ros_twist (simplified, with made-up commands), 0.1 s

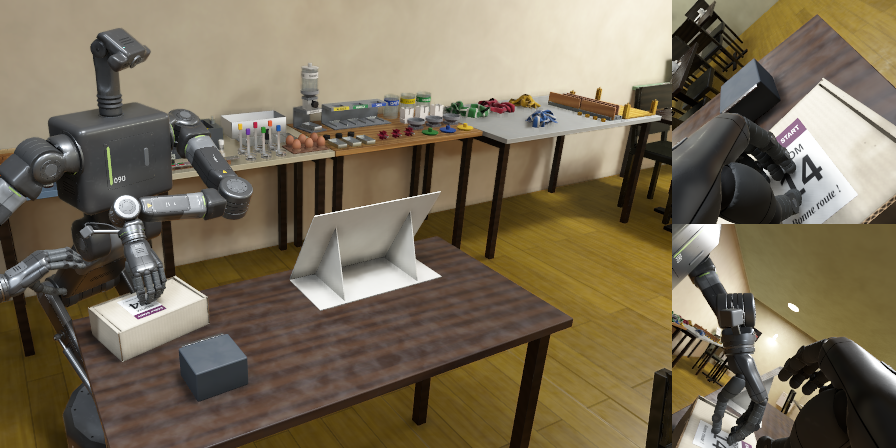R 309 -336 205, 12 81 -57, 8 57 82, 58, tips 15 10 124, 21 83 125, 4 84 125, -12 84 122, -27 86 109. L 342 -178 93, 6 -1 -100, -96 28 -6, 16, tips 15 -32 124, 21 -63 126, 4 -64 126, -12 -63 122, -28 -65 110. Base. Camera 1541 -916 885, -57 72 -40, 78 63 3

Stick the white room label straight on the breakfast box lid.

right_twist: {linear: {x: 0.005, y: -0.001, z: -0.002}, angular: {x: 0.00, y: 0.00, z: 0.00}}
right_gripper: {position: 0.059}
right_thumb: {thumb_x: 0.000, thumb_y: 0.000, thumb_z: 0.000}
right_index: {index_x: 0.000, index_y: 0.000, index_z: 0.000}
right_middle: {middle_x: 0.000, middle_y: 0.000, middle_z: 0.000}
right_ring: {ring_x: 0.000, ring_y: 0.000, ring_z: 0.000}
right_little: {little_x: 0.000, little_y: 0.000, little_z: 0.000}
left_twist: {linear: {x: 0.007, y: -0.007, z: 0.071}, angular: {x: 0.04, y: 0.15, z: 0.00}}
left_gripper: {position: 0.019}
left_thumb: {thumb_x: 0.000, thumb_y: 0.000, thumb_z: 0.000}
left_index: {index_x: 0.000, index_y: 0.000, index_z: 0.000}
left_middle: {middle_x: 0.000, middle_y: 0.000, middle_z: 0.000}
left_ring: {ring_x: 0.000, ring_y: 0.000, ring_z: 0.000}
left_little: {little_x: 0.000, little_y: 0.000, little_z: 0.000}
cmd_vel: {linear: {x: 0.000, y: 0.000}, angular: {z: 0.00}}
